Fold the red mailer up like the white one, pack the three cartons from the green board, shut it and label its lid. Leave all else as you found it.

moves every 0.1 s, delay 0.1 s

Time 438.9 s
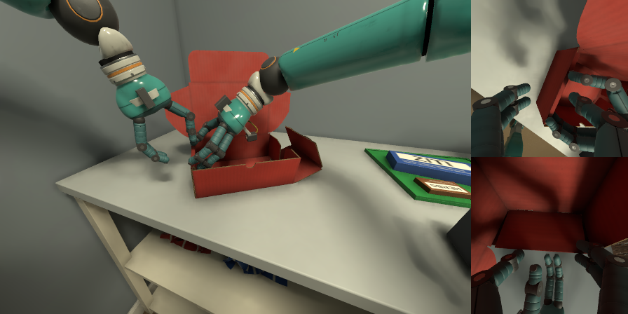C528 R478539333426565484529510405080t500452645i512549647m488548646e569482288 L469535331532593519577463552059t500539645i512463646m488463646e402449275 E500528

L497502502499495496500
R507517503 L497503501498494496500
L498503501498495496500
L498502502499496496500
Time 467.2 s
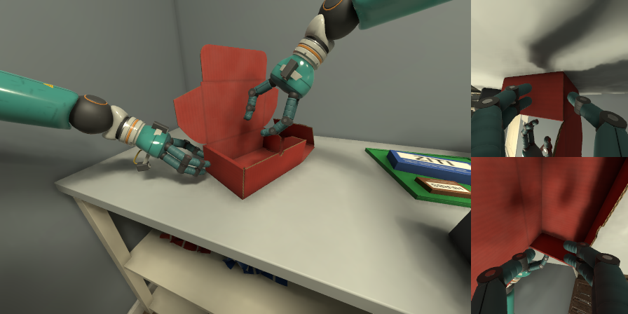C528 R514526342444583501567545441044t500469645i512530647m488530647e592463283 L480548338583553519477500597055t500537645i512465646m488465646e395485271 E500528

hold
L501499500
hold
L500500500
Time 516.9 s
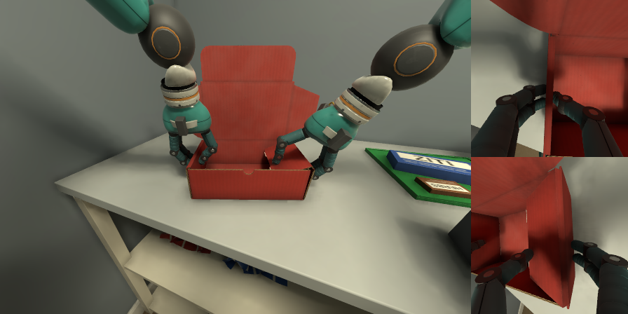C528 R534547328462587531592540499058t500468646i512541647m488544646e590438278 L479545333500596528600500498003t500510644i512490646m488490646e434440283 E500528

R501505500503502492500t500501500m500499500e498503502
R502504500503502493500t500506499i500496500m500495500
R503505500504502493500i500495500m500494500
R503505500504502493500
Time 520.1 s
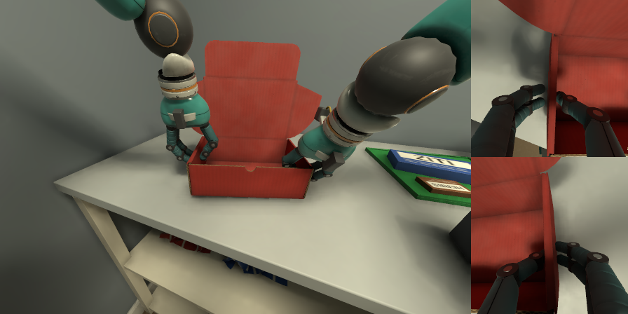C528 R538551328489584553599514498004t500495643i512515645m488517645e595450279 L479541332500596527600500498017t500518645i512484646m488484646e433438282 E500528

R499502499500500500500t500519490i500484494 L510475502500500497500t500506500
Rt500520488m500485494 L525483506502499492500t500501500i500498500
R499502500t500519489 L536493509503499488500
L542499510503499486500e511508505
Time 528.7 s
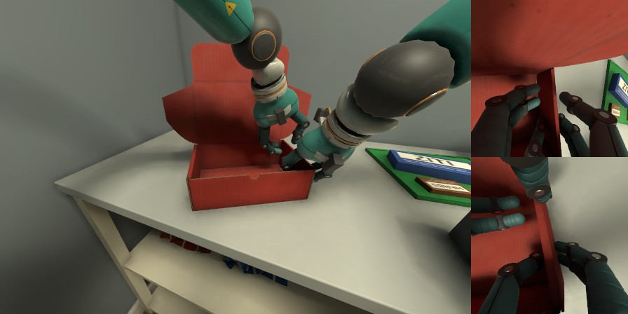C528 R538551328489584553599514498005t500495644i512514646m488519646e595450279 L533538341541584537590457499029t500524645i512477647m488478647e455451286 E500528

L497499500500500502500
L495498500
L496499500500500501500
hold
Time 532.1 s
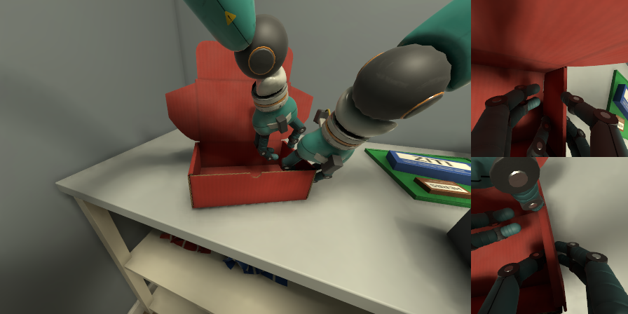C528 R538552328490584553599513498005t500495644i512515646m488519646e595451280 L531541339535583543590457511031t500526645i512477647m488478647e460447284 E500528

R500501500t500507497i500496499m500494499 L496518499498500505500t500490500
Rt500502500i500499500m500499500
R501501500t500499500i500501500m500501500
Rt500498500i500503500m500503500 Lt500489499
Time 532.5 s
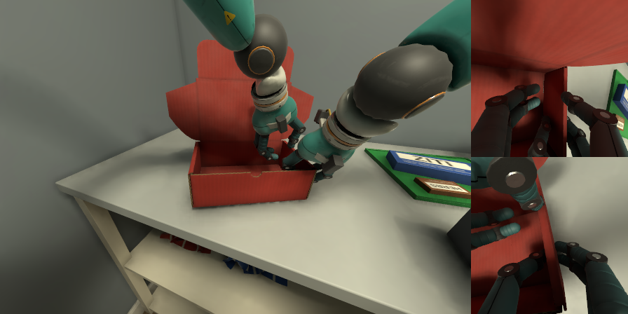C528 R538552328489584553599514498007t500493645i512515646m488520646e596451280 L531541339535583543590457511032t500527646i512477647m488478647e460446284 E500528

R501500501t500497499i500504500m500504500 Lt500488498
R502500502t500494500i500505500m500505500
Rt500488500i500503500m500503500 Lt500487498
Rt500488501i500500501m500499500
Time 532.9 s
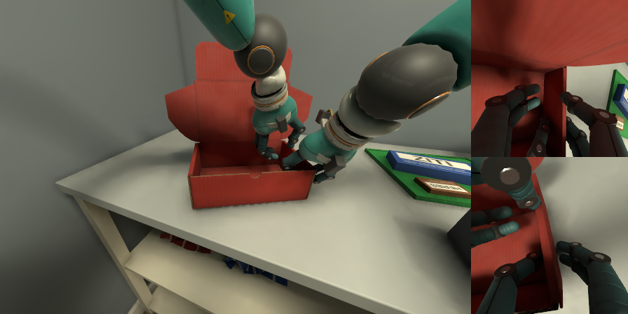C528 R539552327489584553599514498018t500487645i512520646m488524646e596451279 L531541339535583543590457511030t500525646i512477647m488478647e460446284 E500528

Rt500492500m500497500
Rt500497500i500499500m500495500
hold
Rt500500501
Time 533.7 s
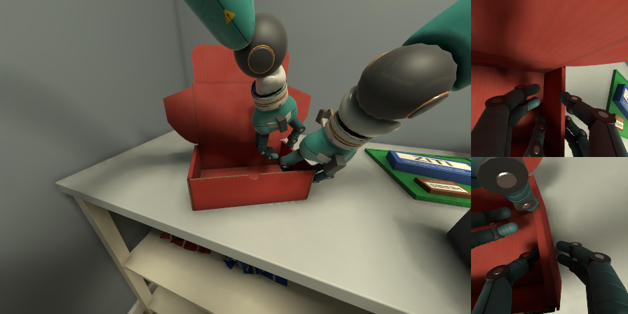C528 R539552328489584553599514498023t500479646i512519646m488519646e596451279 L531541339535583543590457511029t500524645i512477647m488478647e460446284 E500528

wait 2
L497514499t500490499
L498509499
L500505499
L500500499t500492498
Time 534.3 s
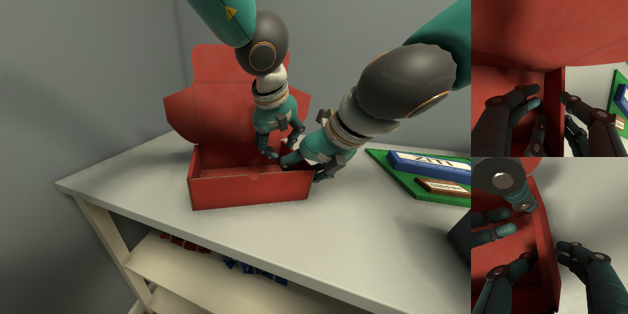C528 R539552328489584553599514498023t500479646i512519646m488519646e596451279 L531540339534584543590458511028t500522646i512477647m488478647e460446284 E500528

L499497499
L498495500t500496498
L499496500t500500499
Lt500507501
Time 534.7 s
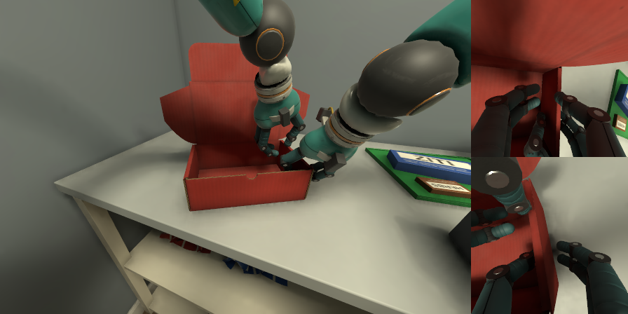C528 R539551328489584553599514498023t500479646i512519646m488519646e596450279 L530538339531585542591461512021t500515644i512477647m488478647e460444283 E500528

Lt500508501
Lt500507501
hold
hold
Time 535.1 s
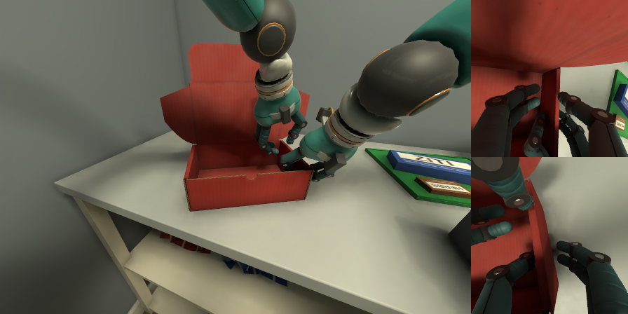C528 R539551328489584553599514498023t500479646i512519646m488519646e596450279 L530537339531585542591461512029t500523645i512477647m488478647e460444283 E500528

L500504499
L500505499
hold
hold
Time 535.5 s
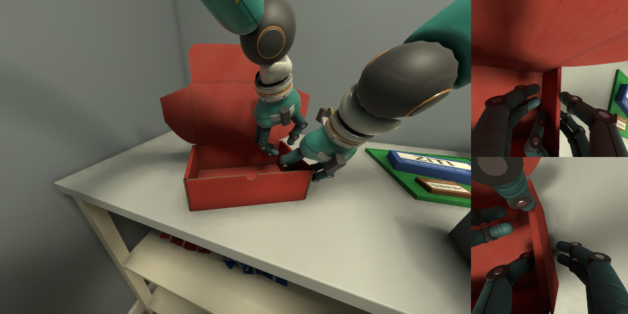C528 R539551328489584553599514498023t500479646i512519646m488519646e596450279 L530538339531585542591461512029t500524645i512477647m488478647e460445283 E500528

L500502500
hold
R500501500 L496499498
R500498500 L482489494499500502500
R500494499 L468481490499500504500
R499491499 L462480486499500504500e477468492
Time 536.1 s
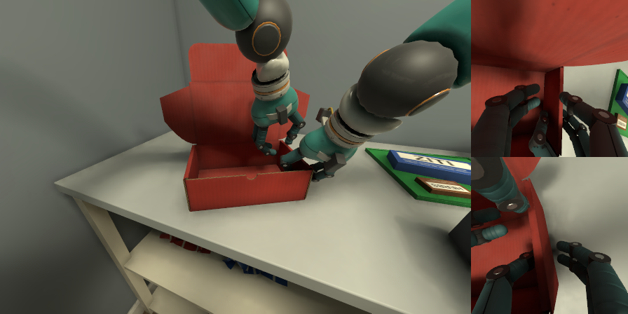C528 R539551328489584553599514498023t500479646i512519646m488519646e596449278 L525535337529586542592463512029t500524645i512477647m488478647e455438282 E500528

R500488500 L462483484499500504500
R501480500 L462485483499500505500
R500472500e501475491 L462487482499500505500
R500468499499499500500e500471489 L462489481499500505500e471482490
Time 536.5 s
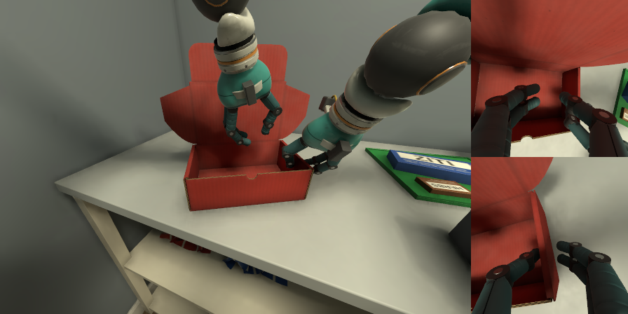C528 R539543328489584553599514498023t500479646i512519646m488519646e597442276 L508527330524588541594469512029t500524645i512477647m488478647e444425277 E500528

R503468498497497500500e504472486 L464492482499499504500e466490493
R508474496492494501500e511477483 L469496485498500503500
R511477496489492502500e516483481 L471496488e471495492
R511483496490493503500e517494485 L466497486e461500491
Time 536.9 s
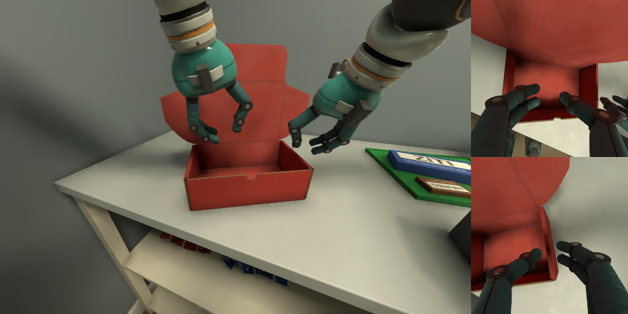C528 R541530326485588546599515503023t500479646i512519646m488519646e602432268 L494523323519590540596474512029t500524645i512477647m488478647e431421274 E500528

R509488496491493502500e517502489 L460498482e453504489
R508491496491493501500 L458499481e449508486
R507491497492494502500 L464497485
R504496497495496501500 L480499492
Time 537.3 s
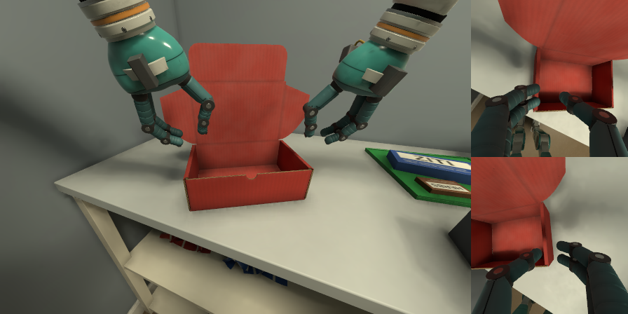C528 R544524324478592532597520511023t500479646i512519646m488519646e608433264 L477522316519589540596474512029t500524645i512477647m488478647e410423267 E500528

R502501498 L494502497
hold
hold
hold
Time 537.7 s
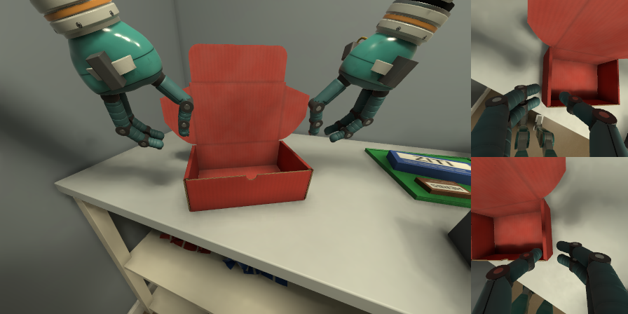C528 R545524324477593528597521513023t500479646i512519646m488519646e608433264 L474522314519590540596474512029t500524645i512477647m488478647e409424266 E500528

hold
R500500499 L500499500
R500500498 L500498501
hold
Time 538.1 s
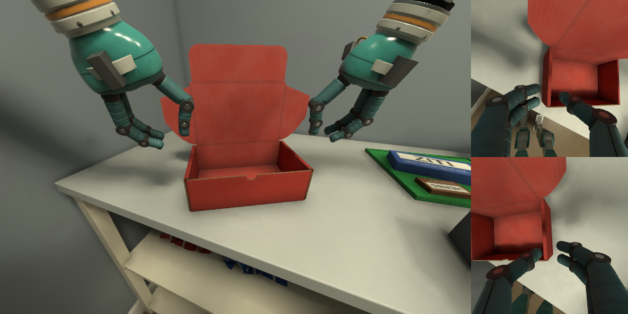C528 R545524323477593528597520513023t500479646i512519646m488519646e608433264 L474522314519590540596474512029t500524645i512477647m488478647e409423266 E500528

hold
hold
E493500
E471498
E439496
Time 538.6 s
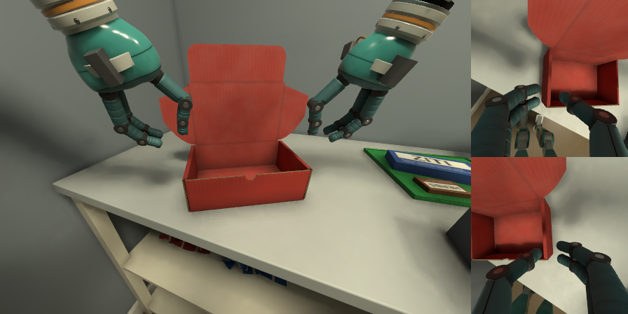C528 R542524325476593527597520516023t500479646i512519646m488519646e607433267 L471521313518590541595474515029t500524645i512477647m488478647e408423263 E498528

E406494
E382493
E374492
E384492
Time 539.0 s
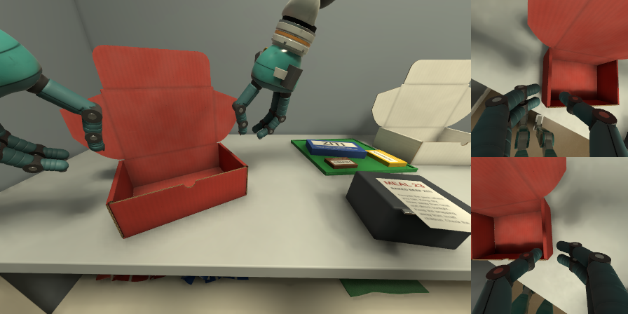C526 R496525332466593514580520556023t500479646i512519646m488519646e579434309 L436522291498590544579474555029t500524645i512477647m488478647e401424218 E472526

E410494
E445496
hold
hold
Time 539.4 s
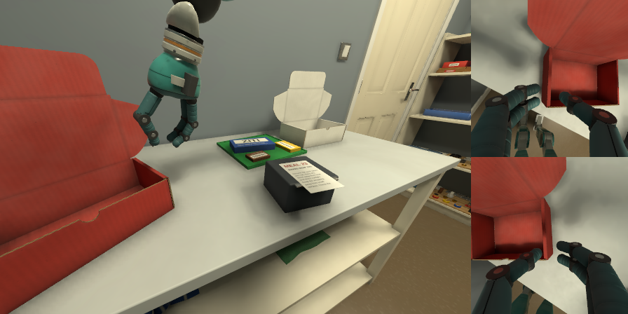C525 R464525325464593503559520578023t500479646i512519646m488519646e551434328 L420523268485590542559474577029t500524645i512477647m488478647e409425188 E455525

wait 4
Lt500501501i500499500m500499500
Lt500509503i500491502m500491502
Lt500523505i500474504m500474504
Lt500537503i500461502m500458502
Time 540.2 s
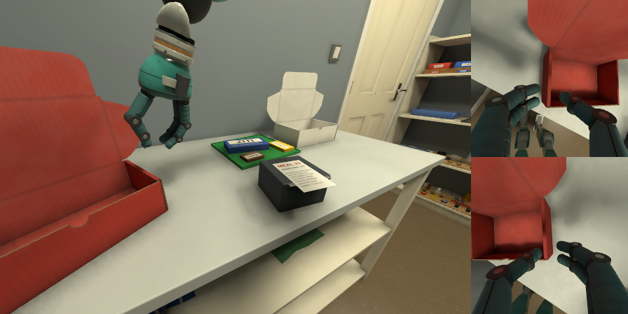C525 R463525325464593503558520579023t500479646i512519646m488519646e549434329 L420523267484590542558474577038t500528647i512473648m488474648e409425187 E454525

Lt500541498i500461499m500458498
Li500471496m500470496
Lt500517495i500483496m500485496
Lt500507498
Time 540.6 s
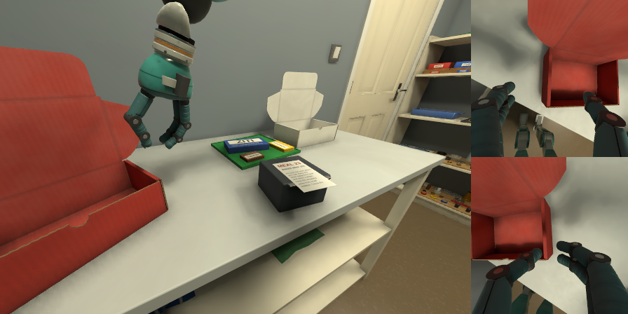C525 R463525325464593503558520579023t500479646i512519646m488519646e549434329 L420523267484590542558474577123t500570647i512431648m488429648e409425187 E454525

hold
hold
R520501512499503498500t500494499i500506500m500506500 L499504491t500493500i500506500m500506500
R540502525498507496500t500486499i500515500m500514500 L498507484t500488500i500512500m500512500e491509485
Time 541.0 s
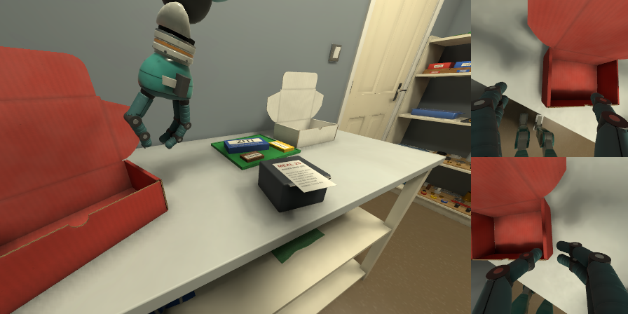C525 R464525325464593503559520578023t500479646i512519646m488519646e552434329 L420523267484590542558474577126t500575646i512426646m488426647e409425186 E454525

R549502530498508495500t500478500i500522500m500522500 L498505487i500512500m500512500e491511486
R548502530498507494500t500477500i500523500m500523500 L499502494t500491499i500511499m500511499e494508492
R548502530498508494500 L499501497t500493500i500511500m500511500e497504496
R548504530498508494500 L499502497t500494500i500512500m500511500
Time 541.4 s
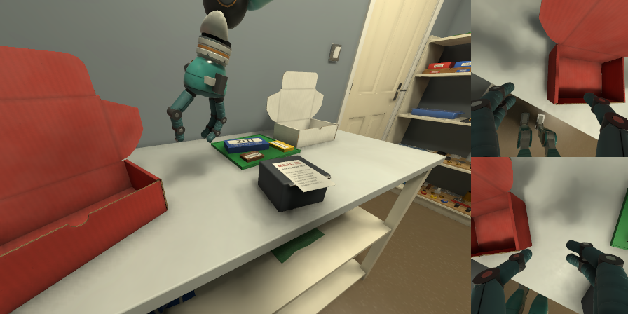C525 R484526338472596503569518571067t500457646i512541647m488541647e570436329 L419524262484590542558474577103t500561646i512441646m488441647e406428182 E454525

R547501530499508495500t500497500i500504500 L499500498t500495500i500513500m500512500
R548501530499508495500 L500500498t500494500i500512500m500512500
R548503529498508494500 L500501498t500493500i500512500m500512500
R548503530498508494500 L500501498t500492499i500512500m500512500
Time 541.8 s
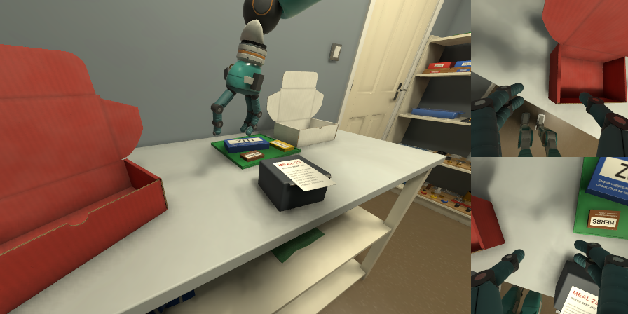C525 R505526351479598504578514561078t500452645i512547647m488546646e585440327 L419524261484590542558474577082t500554646i512455646m488455647e405428181 E454525

R547502530499507494500 L499502498t500491499i500512500m500512500
R547502530498507494500 L499502498t500491500i500512500m500512500
R547502530498508494500 L500501498t500491500i500506500m500510500
R548502530499508494500 L500501497t500490500i500505500m500505500
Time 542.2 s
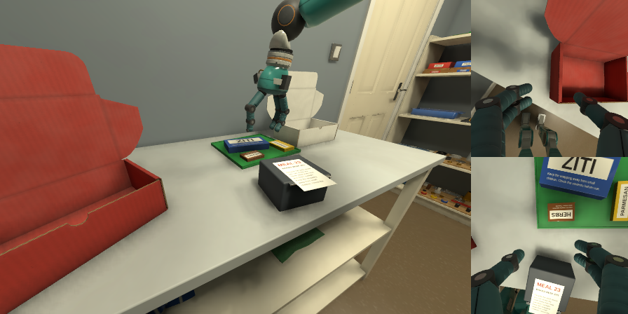C525 R526527364488599502585509552078t500452645i512547647m488547646e593443324 L418525260484590542558474577059t500544645i512469647m488468647e405428180 E454525

R548502529499508494500 Lt500488500i500504500m500504500
R548502530498508494500 L499501498t500488500
R548502530498508494500 L499501498t500497499i500504499m500505499
R545503528499507495500 L500501497t500487497i500512497m500512497
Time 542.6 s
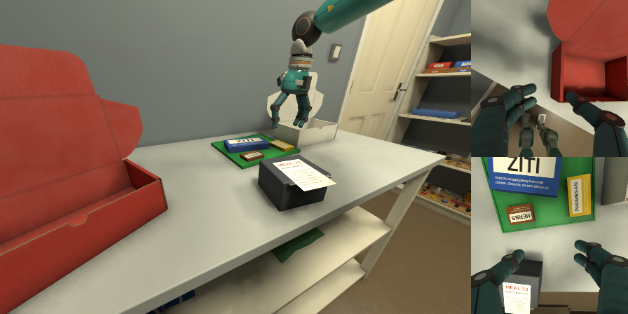C525 R547528377496600501591503541078t500452645i512547647m488547646e596445323 L418525259484590542558474577041t500531646i512473647m488473647e405429179 E454525

R527502517500504497500 Lt500498500i500502500m500502500
R509500505 Lt500488497i500507498m500507498
R500499500500500499500 Lt500502502i500494502m500494502
Lt500502501i500495501m500495501
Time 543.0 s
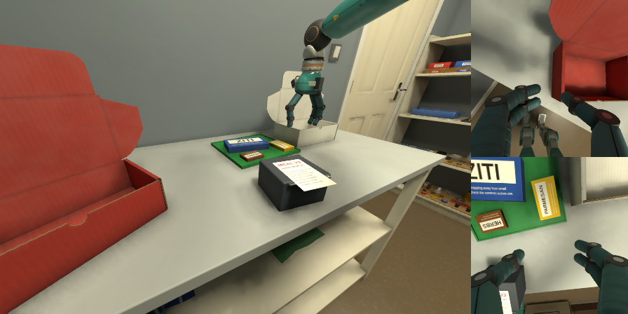C525 R557529383499600500593501536078t500452645i512547647m488547646e596446323 L418525258484590542558474577027t500524644i512479645m488480645e405429179 E454525

hold
Lm500497500
hold
B500498501
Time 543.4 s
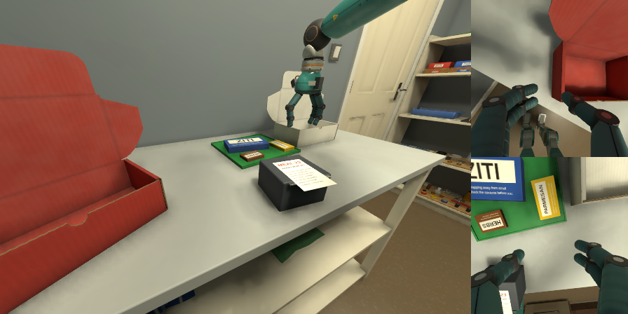C525 R557528383500600500593500536078t500452645i512547647m488547646e596446323 L418525259484590542558474577036t500527645i512474646m488474646e405429179 E454525

B498493506
L500500501 B496486512
B494479518
B493473522
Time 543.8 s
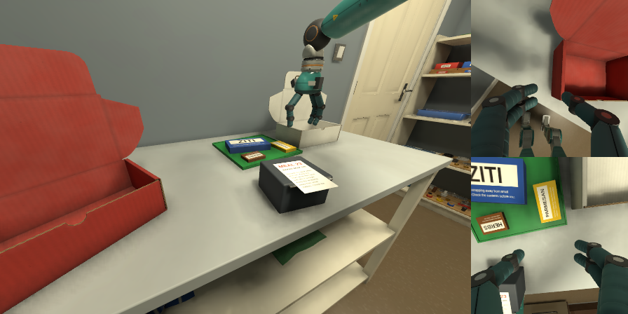C525 R557528383500600500593500536078t500452645i512547647m488547646e596446324 L418526259485590542558474577036t500527645i512474646m488474646e405429179 E454525

B493469525
B492466527
B492467527
B492470525
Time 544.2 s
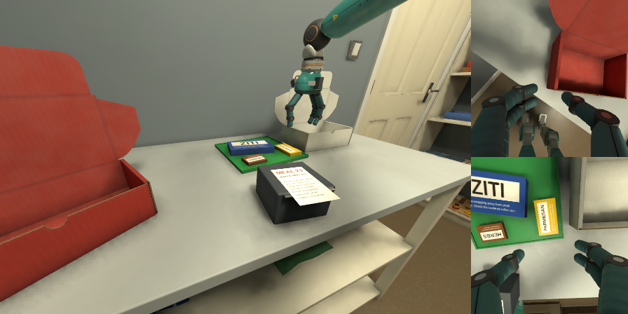C525 R557529383500600500593500536078t500452645i512547647m488547646e596446323 L418526259484590542558474577036t500527645i512474646m488474646e405429178 E454525

B493473521
B495479517
B497486512
B498493506
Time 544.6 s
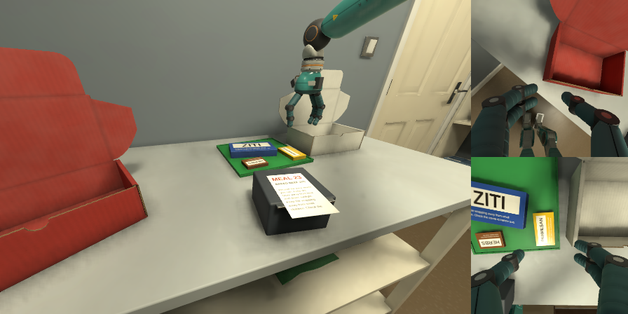C525 R557529383500600500593500536078t500452645i512547647m488547646e595446323 L418525259484590542558474577036t500527645i512474646m488474646e404429178 E454525

hold
hold
hold
hold
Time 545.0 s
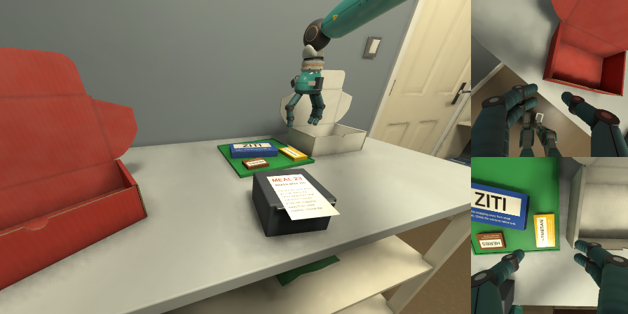C525 R557528383500600500593500536078t500452645i512547647m488547646e596446324 L418526259484590542558474577036t500527645i512474646m488474646e405429179 E454525

hold
hold
hold
R499501500500492500500t500499500i500501500m500501500
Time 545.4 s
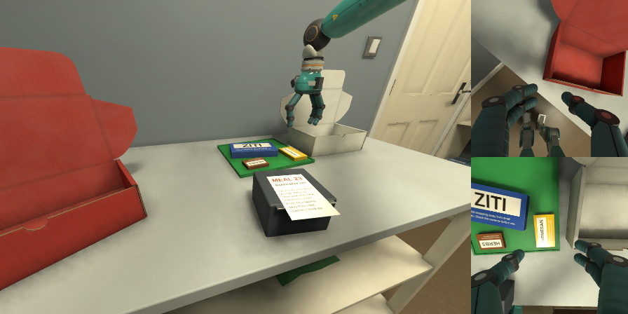C525 R557528383500600500593500536078t500452645i512547647m488547646e596446324 L418526259484590542558474577036t500527645i512474646m488474646e405429179 E454525

R498502501500485500500t500491500i500510500m500510500
R497503501500482500500t500482500i500518500m500518500
R496503501500482500500t500484500i500518500m500518500
R496503501500482500500t500487500
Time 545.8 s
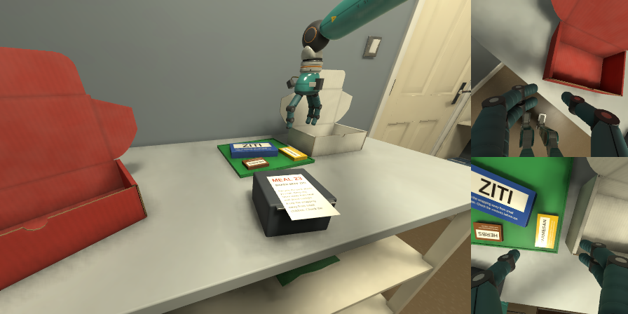C525 R556530383500600500582500558107t500438646i512561647m488561647e595446324 L418526259484590542558474577036t500527645i512474646m488474646e405429179 E454525

R497503501500482500500
R497503500500482500500
R497503500500482500500t500500499
R497503501500482500500t500501500
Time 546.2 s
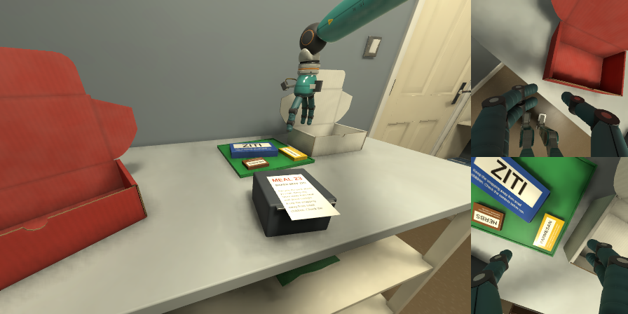C525 R554531383500600500563500578117t500432646i512566647m488566647e594447325 L418526259484590542558474577036t500527645i512474646m488474646e405429179 E454525

R498503501500482500500
R498503501500483500500
R497504501500483500500
R497505501500482500500
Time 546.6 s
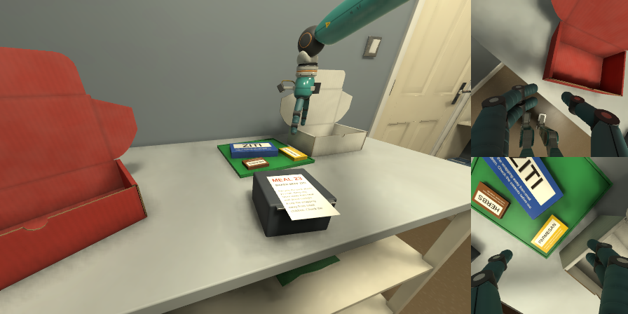C525 R553532384500600500540500592116t500432646i512566647m488566647e593448326 L418525259484590542558474577036t500527645i512474646m488474646e405429179 E454525

R498506500500482500500
R499508500500482499500
R500509500500482500500e496499502
R500510500500483500500
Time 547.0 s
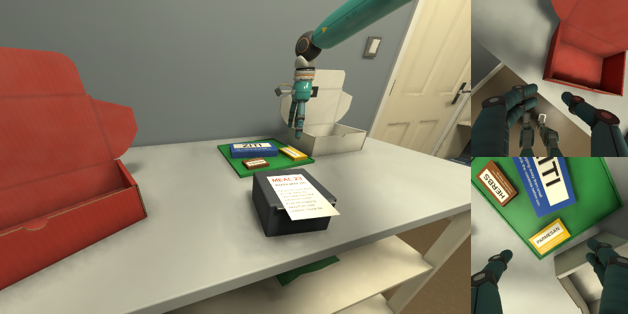C525 R553536384500600500514500599116t500432646i512566647m488566647e591448327 L418526259484590542558474577036t500527645i512474646m488474646e405429179 E454525

R500511500501482500500
R500512500500482500500
R500512500500482500500
R500512501500482500500
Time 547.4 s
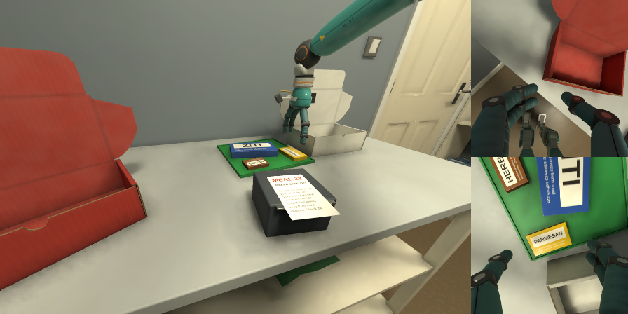C525 R553541384500600500487500599116t500432646i512566647m488566647e590450328 L418525259484590542558474577036t500527645i512474646m488474646e405429179 E454525

R500511500500484500500
R500506500500490500500
hold
R500500500
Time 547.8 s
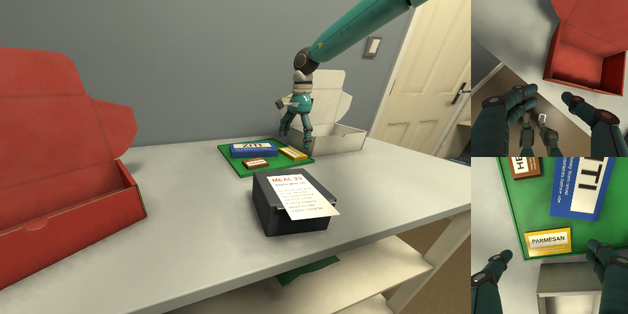C525 R553544384500600500471500596116t500432646i512566647m488566647e589451328 L418525259484590542558474577036t500527645i512474646m488474646e405429179 E454525

hold
R500502500
R500512500
R500522500
R500523500
